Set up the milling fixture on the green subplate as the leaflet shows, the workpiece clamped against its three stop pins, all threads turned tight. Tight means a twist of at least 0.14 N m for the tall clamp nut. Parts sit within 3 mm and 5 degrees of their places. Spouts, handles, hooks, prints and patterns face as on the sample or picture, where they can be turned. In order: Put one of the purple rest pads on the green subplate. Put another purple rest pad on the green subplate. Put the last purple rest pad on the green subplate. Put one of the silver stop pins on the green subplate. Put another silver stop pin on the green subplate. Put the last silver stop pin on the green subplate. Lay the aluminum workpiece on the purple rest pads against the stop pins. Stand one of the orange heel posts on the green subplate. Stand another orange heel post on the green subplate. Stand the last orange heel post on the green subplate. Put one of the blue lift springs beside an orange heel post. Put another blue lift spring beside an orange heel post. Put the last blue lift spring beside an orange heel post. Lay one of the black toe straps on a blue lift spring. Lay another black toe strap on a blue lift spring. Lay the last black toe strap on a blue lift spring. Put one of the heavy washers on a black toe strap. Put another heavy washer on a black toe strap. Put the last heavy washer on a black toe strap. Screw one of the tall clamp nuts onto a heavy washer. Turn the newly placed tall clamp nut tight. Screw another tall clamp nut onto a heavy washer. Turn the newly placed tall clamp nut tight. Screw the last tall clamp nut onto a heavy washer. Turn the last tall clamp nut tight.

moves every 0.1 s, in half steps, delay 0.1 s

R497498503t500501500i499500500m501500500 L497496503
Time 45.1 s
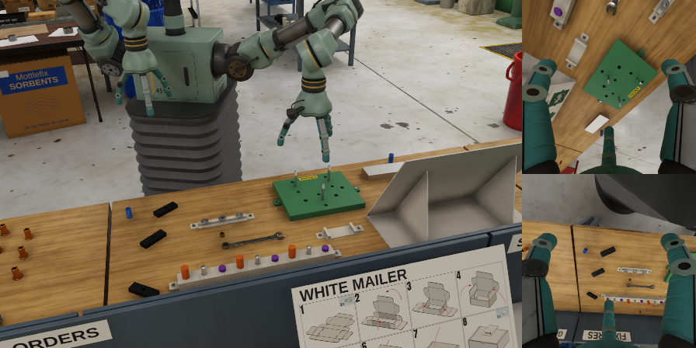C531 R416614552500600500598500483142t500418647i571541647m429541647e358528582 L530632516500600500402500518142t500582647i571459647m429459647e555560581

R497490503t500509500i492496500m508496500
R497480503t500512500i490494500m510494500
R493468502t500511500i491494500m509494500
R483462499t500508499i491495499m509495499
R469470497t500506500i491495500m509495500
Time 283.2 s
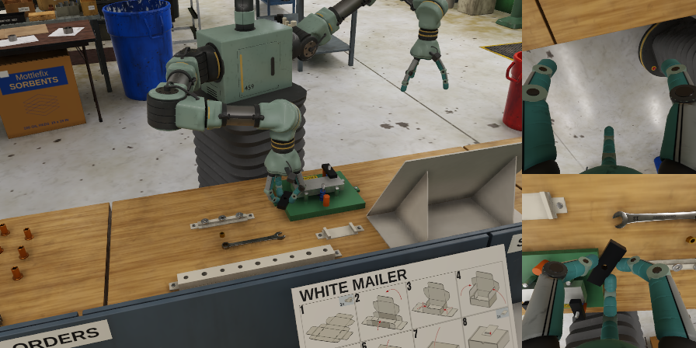C531 R511667506499600500405499531025t500475647i515511645m486511645e441599504 L633632623500600500417500444142t500582647i571459647m429459647e606559687

R580486563501452498500
R580484560500452500500
R577486560498454499500
R573486557500458500500
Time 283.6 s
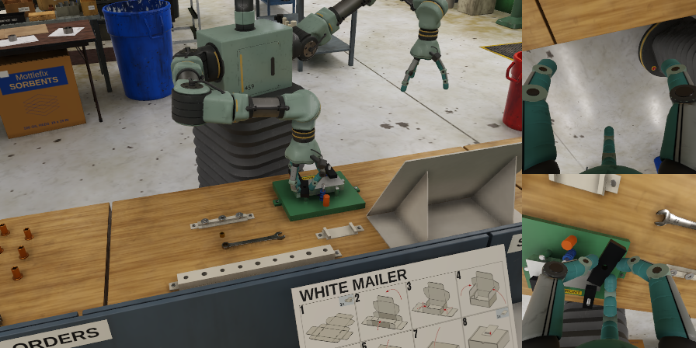C531 R527665518500600500400500500025t500475647i515511645m486511645e456597505 L633632623500600500417500444142t500582647i571459647m429459647e606559687

R561488549501464498500
R547490537501470498500
R532494527500480497500
R520500520498486499500
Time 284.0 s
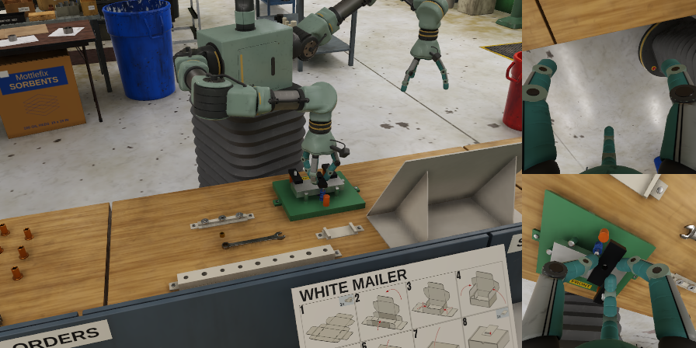C531 R537664526500600500402500479025t500475647i515511645m486511645e468595508 L633632623500600500417500444142t500582647i571459647m429459647e606559687

R511508512
R503514505
R500512503
hold
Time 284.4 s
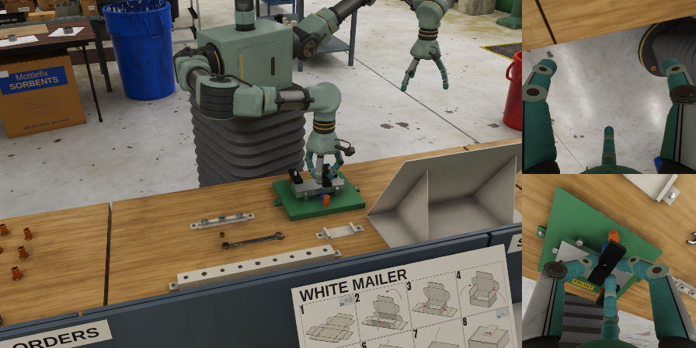C531 R540665528500600500403500475025t500475647i515511645m486511645e472596509 L633632623500600500417500444142t500582647i571459647m429459647e605559687

R497500500
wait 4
R496498499
hold
hold
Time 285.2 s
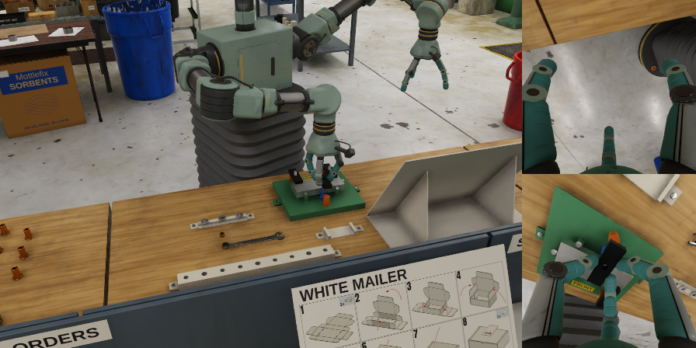C531 R540666528500600500403500475025t500475647i515511645m486511645e472597509 L633632623500600500417500444142t500582647i571459647m429459647e606559687

hold
R497500503
R497504503500502500500
R499508502
R499508502
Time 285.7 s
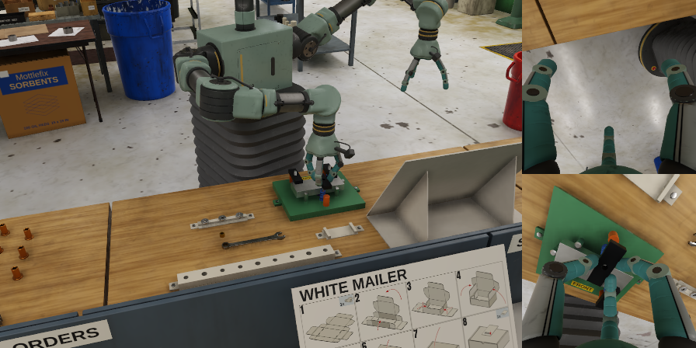C531 R540667528500600500403500475025t500475647i515511645m486511645e472597509 L633632623500600500417500444142t500582647i571459647m429459647e606559687

hold
R497500500
hold
hold
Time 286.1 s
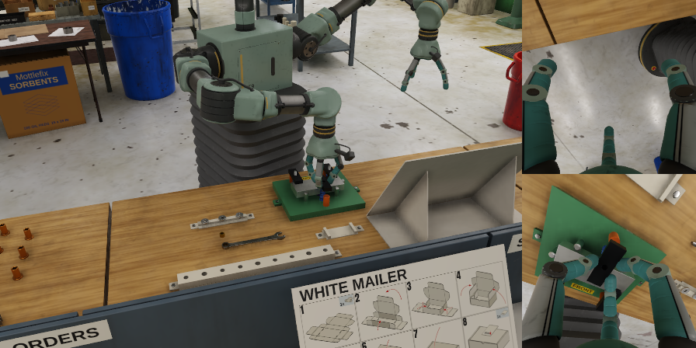C531 R540668528500600500403500476025t500475647i515511645m486511645e472598509 L633632623500600500417500444142t500582647i571459647m429459647e606559687

R496502502
R496510502
R496516502
R497518500
R497516500
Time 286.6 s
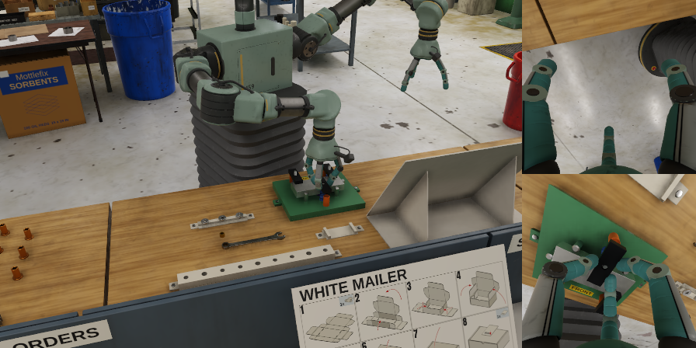C531 R540670528500600500403500476025t500475647i515511645m486511645e472599509 L633632623500600500417500444142t500582647i571459647m429459647e606559687

R497516500
hold
hold
hold
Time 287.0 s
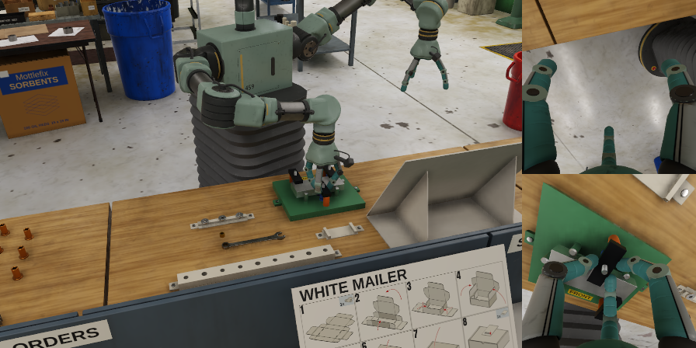C531 R540673528500600500403500476025t500475647i515511645m486511645e473601509 L633632623500600500417500444142t500582647i571459647m429459647e606559687

hold
Rt500504498i499498499m502498499
Rt500501500i499500500m501500500
Rt500498500i501501500m499501500
Rt500497500i503501500m497501500
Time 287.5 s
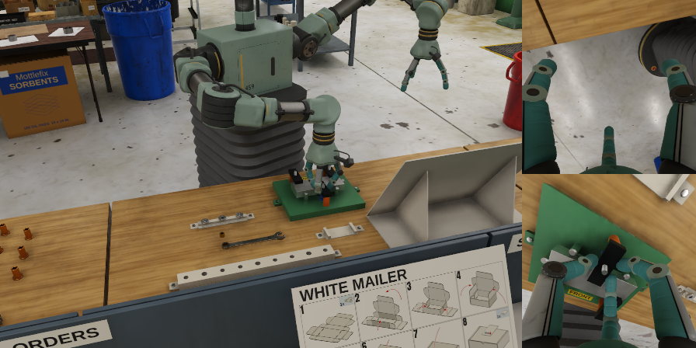C531 R540673528500600500403500476026t500475647i515511645m486512645e473601509 L633632623500600500417500444142t500582647i571459647m429459647e606559687

Rt500496500i504502500m496501500
Rt500493500i509504501m490504501
Rt500495499i509503501m490504501
Rt500498499i508502501m491503501
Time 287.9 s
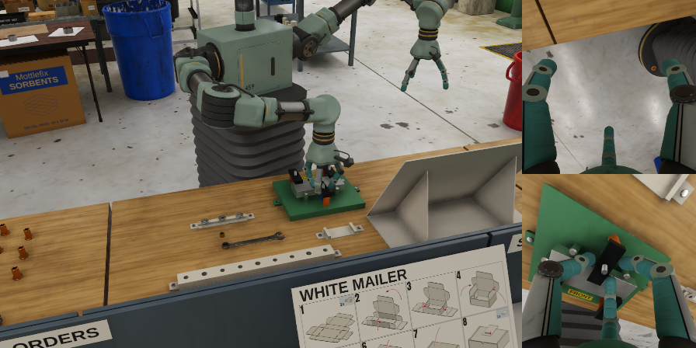C531 R540673528500600500403500476038t500469647i521514645m480514646e473601509 L633632623500600500417500444142t500582647i571459647m429459647e606559687

Ri505501501
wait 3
Ri501500500m499500500
hold
R499492502
R499482502
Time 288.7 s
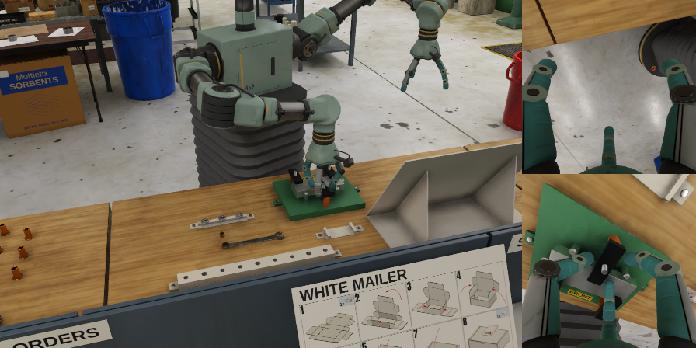C531 R540673528500600500403500476048t500468646i527516647m473516646e473601509 L633632623500600500417500444142t500582647i571459647m429459647e606559687

R499464502
R496448502
R496442502
R496446502
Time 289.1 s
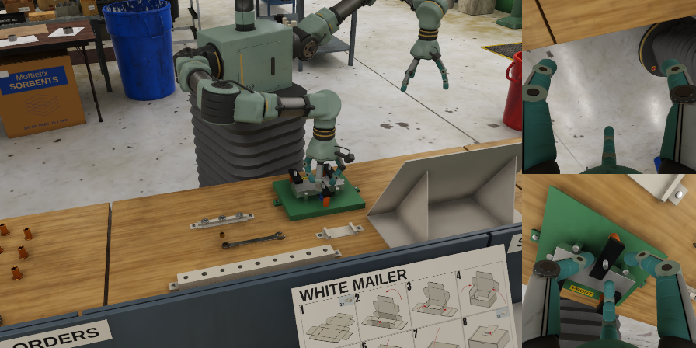C531 R540670528500600500403500476048t500468646i528516647m472516646e472598509 L633632623500600500417500444142t500582647i571459647m429459647e606559687

R497462500
R497478500
hold
hold
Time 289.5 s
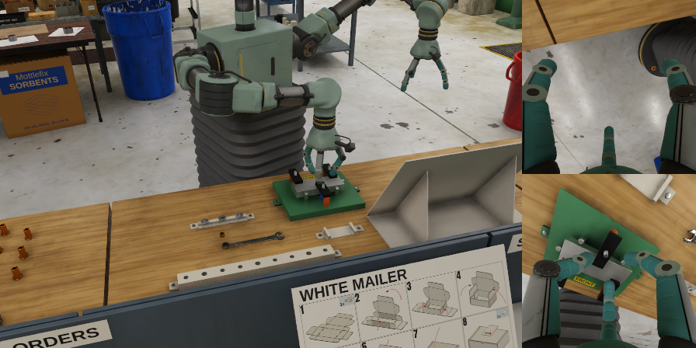C531 R540662528500600500403500476048t500468646i528516647m472516646e472594510 L633632623500600500417500444142t500582647i571459647m429459647e606559687

hold
Rt500498501i502501501m498501501
Rt500486504i513507504m487507504
Rt500472504i528516504m473515504
Rt500459501i537522500m466519501
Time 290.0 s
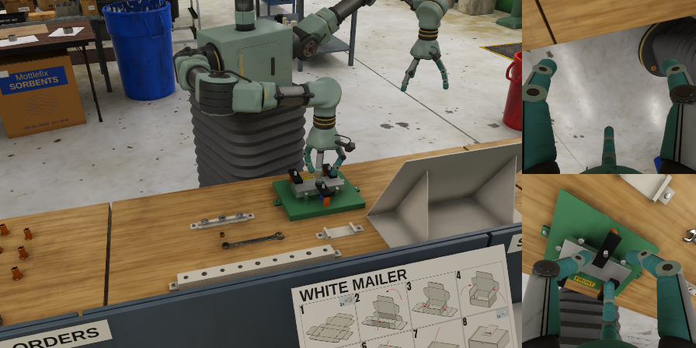C531 R540662528500600500403500476063t500460649i534519649m466520649e472593510 L633632623500600500417500444142t500582647i571459647m429459647e606559687

Rt500466497i532519496m468518496
Rt500479496
Rt500488497m489506497
hold
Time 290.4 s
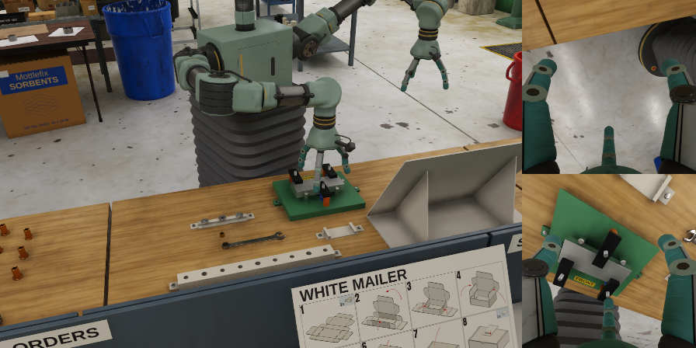C531 R540662528500600500403500476142t500422648i569540647m432539647e472593510 L633632623500600500417500444142t500582647i571459647m429459647e606559687

Rt500496499
R496496502t500512500i494496500m507496500
R494492500t500513500i490494500m511494500
R487492497500502500500t500512500i490494500
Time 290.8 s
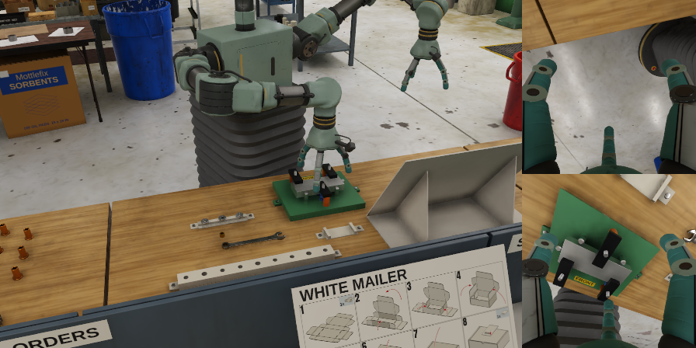C531 R540662528500600500403500476139t500423648i567539647m433538647e472593510 L633632623500600500417500444142t500582647i571459647m429459647e606559687

R475496495500504500500t500508499i491495499m509495499
R458504491500510500500t500506500i491495500m509495500
R438512487500514500500t500505500i490494500m510495500
R423518482500518500500t500505500i490494500m510494500
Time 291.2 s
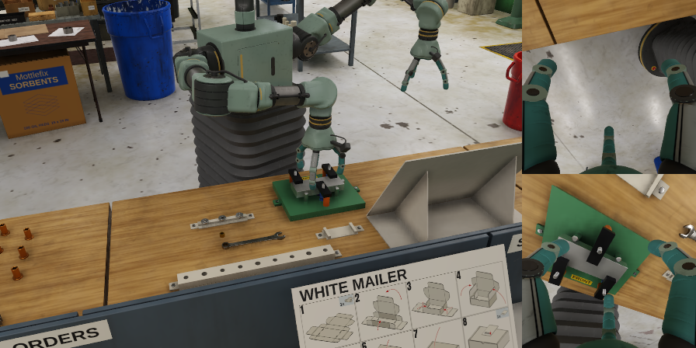C531 R536661527500600500402500479113t500434647i555532647m445532647e469593509 L633632623500600500417500444142t500582647i571459647m429459647e606559687

R416522481500520500500t500506500i490494500m510494500
R415522480500522500500t500507500i490494500m510494500
R415522480500522500500t500508500i490494499m510494500
R415522480500520500500t500508499i490494495m510494495
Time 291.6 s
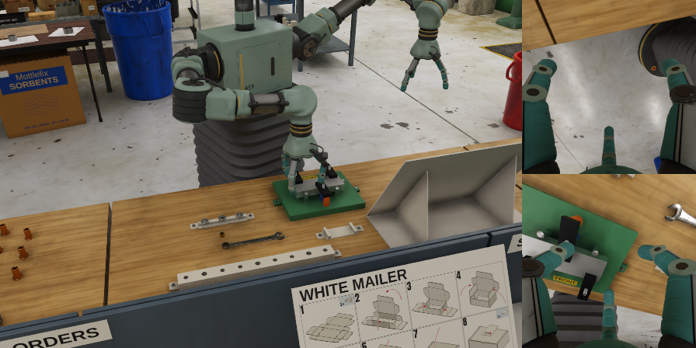C531 R522665523500600500400500491090t500442647i543525647m456525647e456596505 L633632623500600500417500444142t500582647i571459647m429459647e606559687

R416522481500520500500t500509499i490494491m510494491
R415522480500520500500t500509500i488493487m511494487
R415522480502522501500t500511496i490494490m510494490
R415522480500522500500t500512492i495497494m508495494
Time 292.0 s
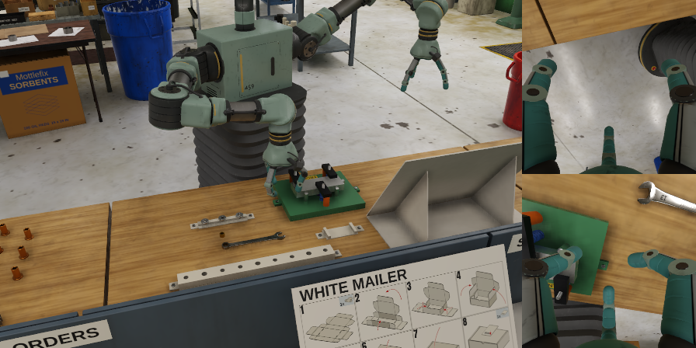C531 R508669520500600500400500503061t500452646i529517636m470517636e442599504 L633632623500600500417500444142t500582647i571459647m429459647e606559687

R415522480500522500500t500512489i497499498m504498498
R415522480500520500500t500512490i497499500m503499500
R415522480500520500500t500510494i499500500m501500500
R419522481500520500500t500504501i495497498m506497497
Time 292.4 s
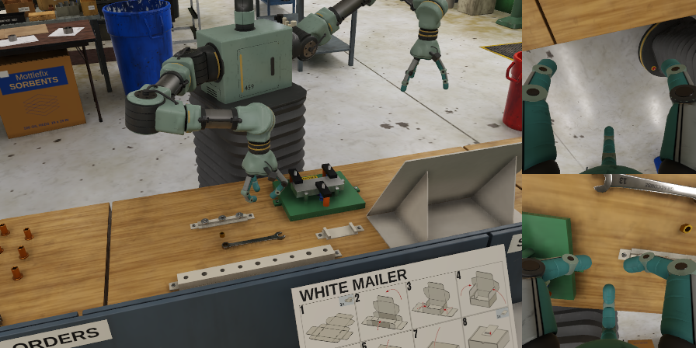C531 R494673516500600500401500515043t500468635i525515633m476514633e427602505 L633632623500600500417500444142t500582647i571459647m429459647e606559687

R429520484500518500500t500494504i499499500m501500500
R445518487500514500500t500498499
R460522492t500502496m498501501
R473526495500506500500t500505496
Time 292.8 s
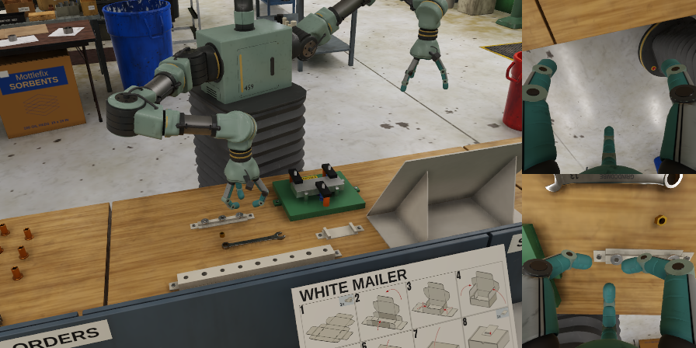C531 R483677513500600500403500525041t500468635i523513632m478513633e415604508 L633632623500600500417500444142t500582647i571459647m429459647e606559687

R484530497
R493524499t500502500
R497516500
Rt500501500
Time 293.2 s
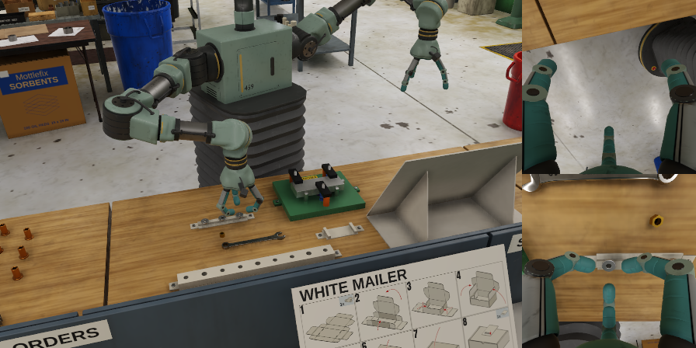C531 R481682513500600500404500527038t500472633i523513633m477514633e412607509 L633632623500600500417500444142t500582647i571459647m429459647e606559687

R499500502
hold
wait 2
R499510502
R499522502
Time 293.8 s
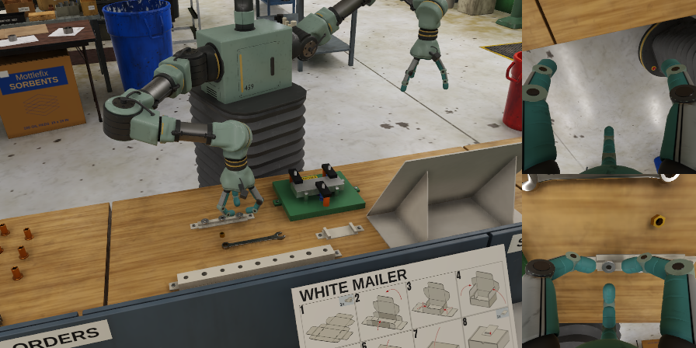C531 R481683513500600500404500527038t500473633i523513633m477514633e412607509 L633632623500600500417500444142t500582647i571459647m429459647e606559687

R499528502
R497524500
R497518500
R497516500
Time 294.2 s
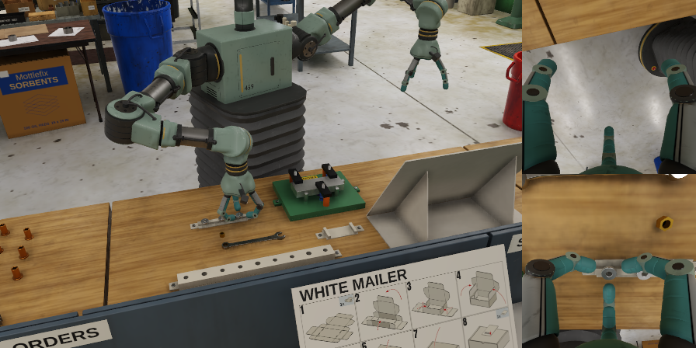C531 R481687513500600500404500527038t500473633i523513633m477514633e412609509 L633632623500600500417500444142t500582647i571459647m429459647e606559687

R497510503
R499504502
R499500502
hold
hold
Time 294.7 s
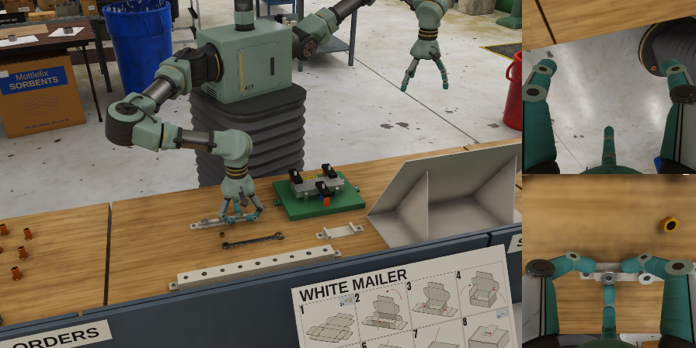C531 R481689513500600500404500527038t500473633i523513633m477514633e413611509 L633632623500600500417500444142t500582647i571459647m429459647e606559687

Rt500505500i496498500m504497500
hold
Ri496497500m504497500
Rt500503500i496497500m505498500
Rt500503500i496497500m505498500
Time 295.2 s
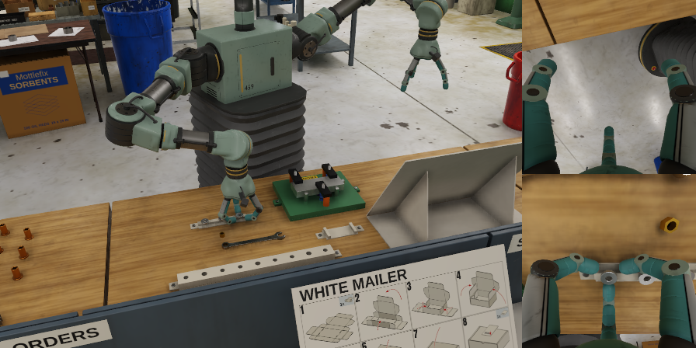C531 R481689513500600500404500527030t500477633i520511633m480511633e413611509 L633632623500600500417500444142t500582647i571459647m429459647e606559687

Rt500503500i496498500m505498500
Rt500504500i495498500m504497500
Rt500504500i495498500m504497500
Rt500504500i496498500m500499500
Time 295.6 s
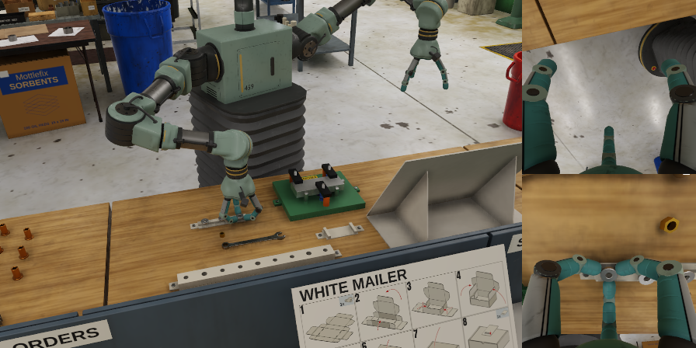C531 R481689513500600500404500527021t500480633i516509633m485509633e413611509 L633632623500600500417500444142t500582647i571459647m429459647e606559687

Rt500500499i498499498m502499498
Rt500501498i496498497m505497497
Ri497498497m505498497
Rt500501499i498499498m503498498
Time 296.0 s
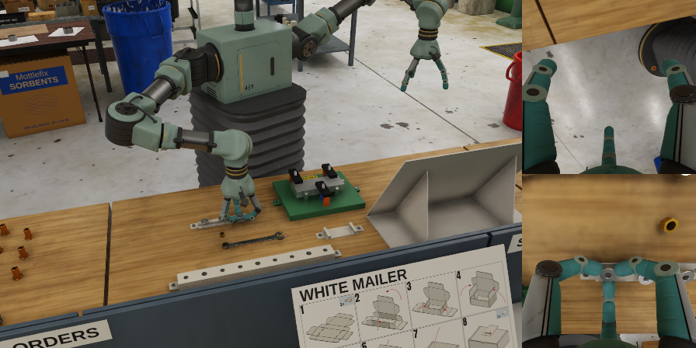C531 R481689513500600500404500527018t500482633i514508633m486508633e413611509 L633632623500600500417500444142t500582647i571459647m429459647e606559687

hold
hold
hold
R499484502
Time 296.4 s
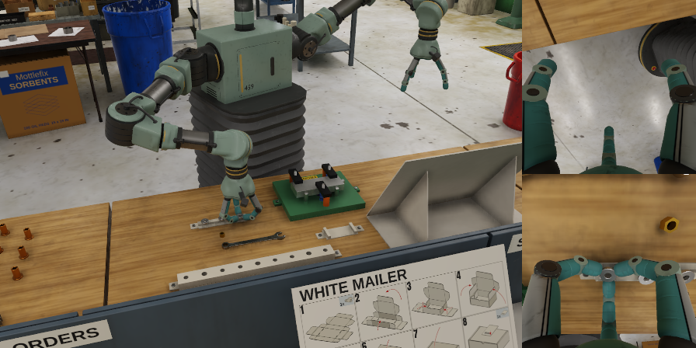C531 R481689513500600500404500527018t500481632i514508632m486508632e413611509 L633632623500600500417500444142t500582647i571459647m429459647e606559687

R499470502
R503458503
R508456506
R518462513t500502499
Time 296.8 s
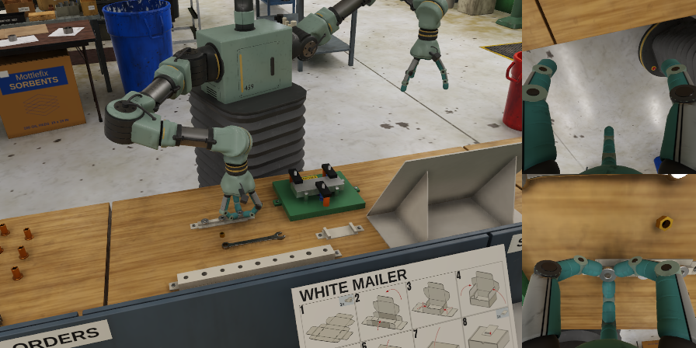C531 R481686513500600500404500527018t500481632i514508632m486508632e412609509 L633632623500600500417500444142t500582647i571459647m429459647e606559687

R530468520i498498499
R545474530
R561474539m503499498
R581472550i497499499
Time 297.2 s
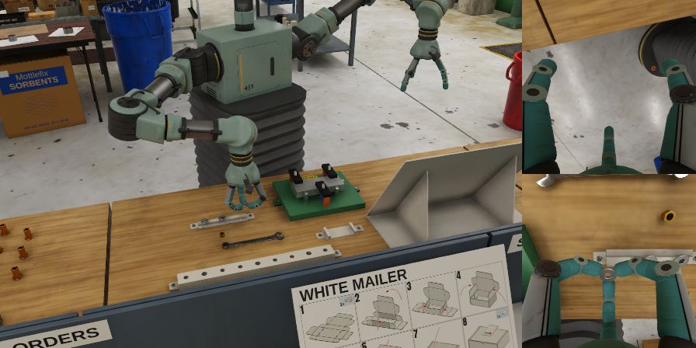C531 R485680515500600500404500527018t500481632i514508632m486508632e417607508 L633632623500600500417500444142t500582647i571459647m429459647e606559687

R596466560
R605464565
R608462568
R608462568
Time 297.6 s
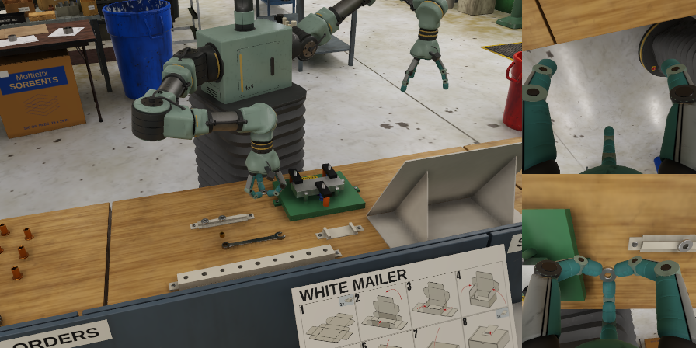C531 R500675525500600500404500527018t500481632i514508632m486508632e434605504 L633632623500600500417500444142t500582647i571459647m429459647e606559687

R609462569
R608462568
R608464568
R606462567
